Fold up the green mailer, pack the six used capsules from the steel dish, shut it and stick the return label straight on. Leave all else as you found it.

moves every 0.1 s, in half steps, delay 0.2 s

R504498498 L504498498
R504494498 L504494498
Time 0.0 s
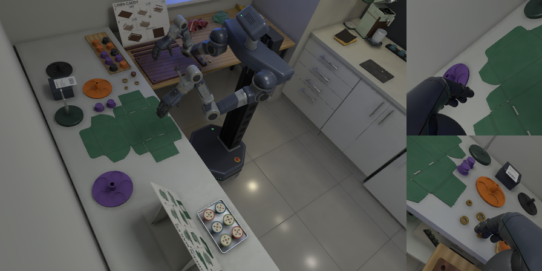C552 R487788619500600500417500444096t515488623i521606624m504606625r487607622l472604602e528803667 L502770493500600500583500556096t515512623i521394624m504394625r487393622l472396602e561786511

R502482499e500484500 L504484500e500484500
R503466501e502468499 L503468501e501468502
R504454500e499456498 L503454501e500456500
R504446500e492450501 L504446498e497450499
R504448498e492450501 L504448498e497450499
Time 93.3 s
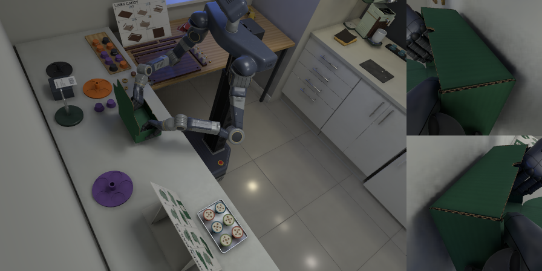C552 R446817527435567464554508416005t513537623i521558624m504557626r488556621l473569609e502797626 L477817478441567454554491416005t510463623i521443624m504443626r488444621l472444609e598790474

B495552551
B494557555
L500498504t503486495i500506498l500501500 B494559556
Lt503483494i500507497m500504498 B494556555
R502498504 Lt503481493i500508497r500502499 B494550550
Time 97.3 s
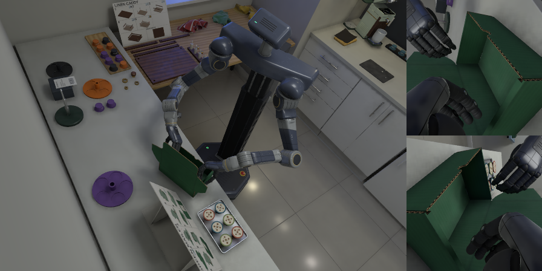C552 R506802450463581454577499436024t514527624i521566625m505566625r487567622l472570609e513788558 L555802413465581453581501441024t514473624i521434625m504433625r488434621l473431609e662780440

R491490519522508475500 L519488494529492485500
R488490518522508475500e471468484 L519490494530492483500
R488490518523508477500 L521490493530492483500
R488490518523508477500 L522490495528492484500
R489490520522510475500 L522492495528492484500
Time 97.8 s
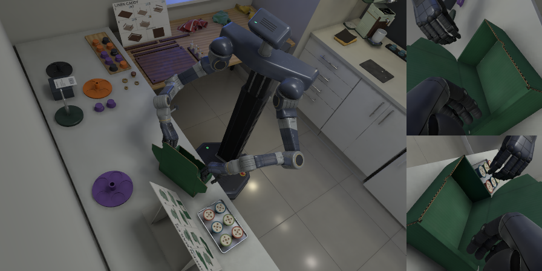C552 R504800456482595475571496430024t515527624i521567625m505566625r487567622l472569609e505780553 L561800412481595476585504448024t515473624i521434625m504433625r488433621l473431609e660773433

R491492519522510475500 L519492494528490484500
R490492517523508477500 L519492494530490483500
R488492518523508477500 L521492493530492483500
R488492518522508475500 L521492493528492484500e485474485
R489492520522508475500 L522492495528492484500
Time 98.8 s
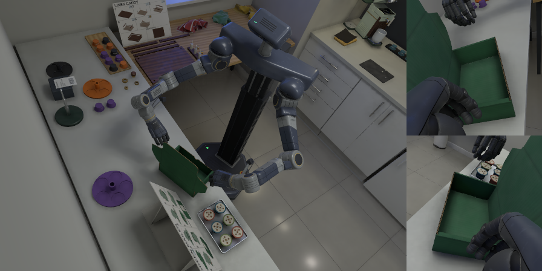C552 R499796467527595518557499418024t515527624i521567625m505566625r487567622l472569609e499769544 L573796410510595531594501465024t515473624i521434625m504433625r488433621l473431609e651762426

hold
hold
hold
L503500501
R502500504 L504502500
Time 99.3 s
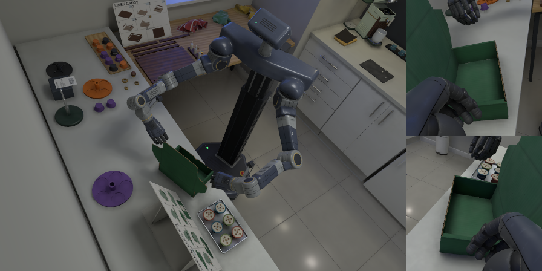C552 R499795468531593521557500418024t515527624i521567625m505566625r487567622l472569609e499768543 L574795410512593535594500466024t515473624i521434625m504433625r488433621l473431609e651762426

hold
hold
R503500501
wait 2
Lt500504501i501494502m500498501r500501500
Lt500516502i501482503m501488502r501512493l501505499
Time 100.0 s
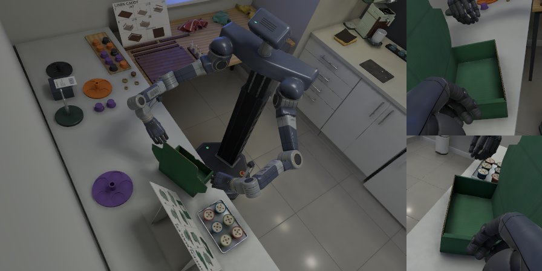C552 R499795468531593521557500418024t515527624i521567625m505566625r487567622l472569609e499768543 L574796410512593535594500466024t515473624i521434625m504433625r488433621l473431609e651762426

Lt500529501i502469501m502474502r502525476l505522488
Lt501533498i502470497m502469500r502525456l507531468
Lt501523496i502481496m502474498r502513458l505522459
Lr500502477l501505469
Lr500497491
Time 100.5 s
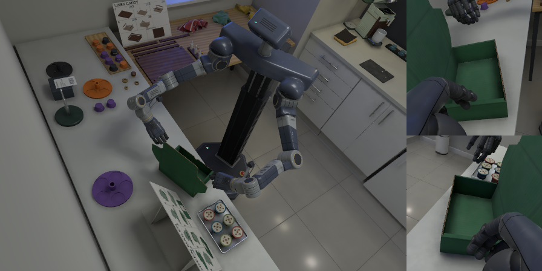C552 R499795468531593521557500418024t515527624i521567625m505566625r487567622l472569609e499768543 L574796410512593535594500466094t515508624i523399626m506399627r490462577l479463577e651762426

Lr500499496l500500495
Lr500499497l500501497
Lr500500498l500501497
hold
Ll500499499
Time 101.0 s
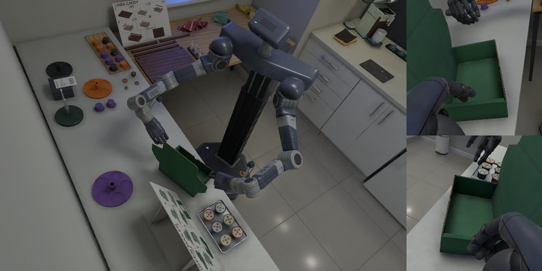C552 R499795468531593521557500418024t515527624i521567625m505566625r487567622l472569609e499768543 L574796410512593535594500466096t515512623i524395625m506394625r490459566l479462560e651762426

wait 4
R487494514490510498500e498508527 L503500497496486500500t500494502i500503501m500502500
R472490525480518498500 L505502491490470498500t500489502i500511501m500511500
R465490530475522498500 L508502492490464498500t500491501i500512500m500512500e540512511
R467490529475522498500 L506502493489464500500m500510500e538512512
R469490529477520497500 L504504489489464500500t499497500e534512514
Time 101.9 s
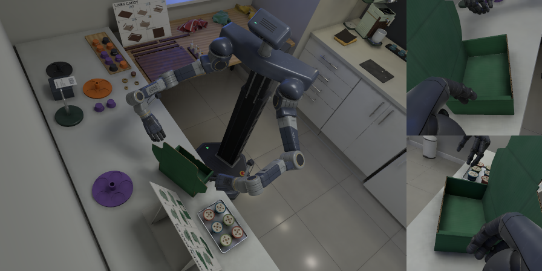C552 R494794471534594506547489412024t515527624i521567625m505566625r487567622l472569609e500772552 L575796408507594532599498484082t516502625i524406626m506403625r490459566l478461560e657765428

R468490527477520497500 L506506489491466499500t500496500i500501500
R466492528475522498500 L506506489491466499500t500489501i499505501m500505500r500500498l501500498
R470494526478520499500 L504504489489464500500t500499500i500500501m500501500r500501500l501500500
R483494516487512499500 L505502491488464498500i500498500m500499500
L505504491488466498500r500500501
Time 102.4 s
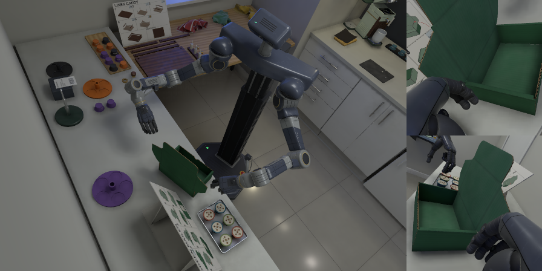C552 R484792478534591478528468410024t515527624i521567625m505566625r487567622l472569609e506781563 L575798404498597524598497518069t515494625i523411626m506410625r490460565l479461559e666769433

L504506489491466499500
L504504489491466499500
R501500502 L505504491488464498500
L505504491488464498500e510506509
L505504491489466500500
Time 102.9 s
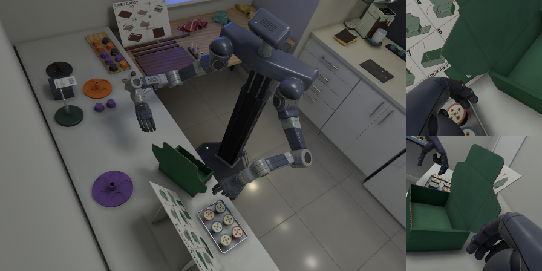C552 R484792478534591476527466410024t515527624i521567625m505566625r487567622l472569609e507782564 L576799401493599513587500550075t515498625i524408625m506408625r490460566l479461560e671772437

L505504491491466499500
L505504491490464498500
L502504490488464498500
L502504490488466498500
L504506489490466498500
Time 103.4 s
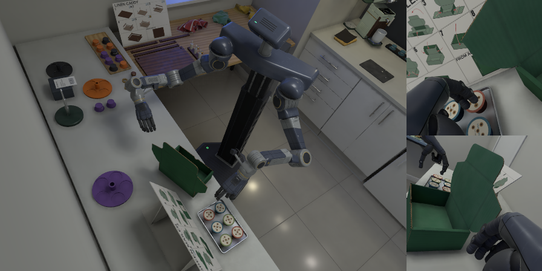C552 R484792478534591476527466410024t515527624i521567625m505566625r487567622l472569609e507781564 L577801397492600500565505576075t515498625i524408625m506408625r490460566l479461560e670776439

L503510488491464499500e480508498
R503498501 L503516486489466500500
L501532478490472498500
L500548470493478499500
L497556468496488500500
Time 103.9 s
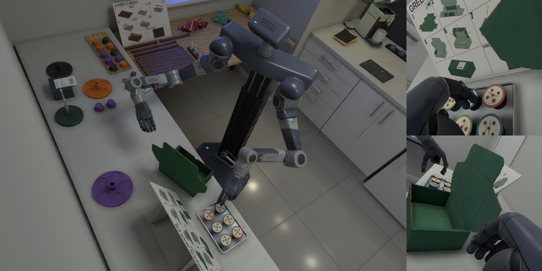C552 R484792478534591476527466410024t515527624i521567625m505566625r487567622l472569609e507782564 L577805392495599489538512592075t515498625i524408625m506408625r490460566l479461560e665779440

L498556470
L501534482500500500500e496502500
hold
hold
hold
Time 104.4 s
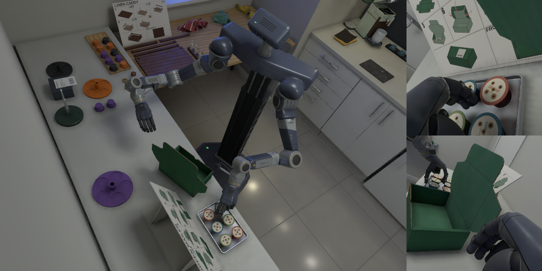C552 R484792478534591476527466410024t515527624i521567625m505566625r487567622l472569609e507782564 L577816386496599487533513593075t515498625i524408625m506408625r490460566l479461560e663782441

hold
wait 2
R504498498
hold
R503498501
hold
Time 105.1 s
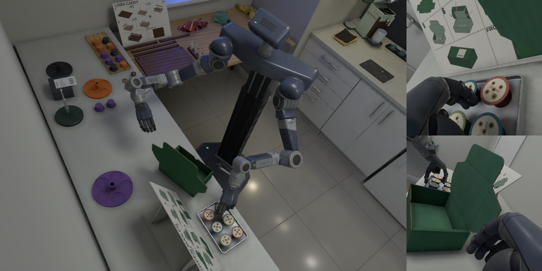C552 R484792478534591476527466410024t515527624i521567625m505566625r487567622l472569609e507782564 L577816386496599487534514593075t515498625i524408625m506408625r490460566l479461560e663782441

hold
L500520500t500496500i500505500m500505500
L497538499
L498530501t500496500i500505500m500505500
L502512499t500496500i500505500m500505500
Lt500496500i500505500m500505500
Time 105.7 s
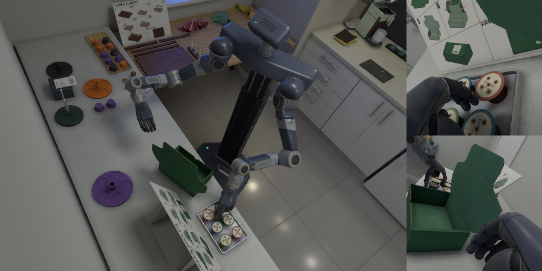C552 R484792478534591476527466410024t515527624i521567625m505566625r487567622l472569609e507782564 L576822385496599487534513593067t515495625i524413625m506413625r490460566l479461560e662784443

L503500501t500496500i500505500m500505500
Lt500496500i500505500m500505500
Lt500496500i500505500m500505500
Lt500496500i500505500m500505500
Lt500496500i500505500m500505500
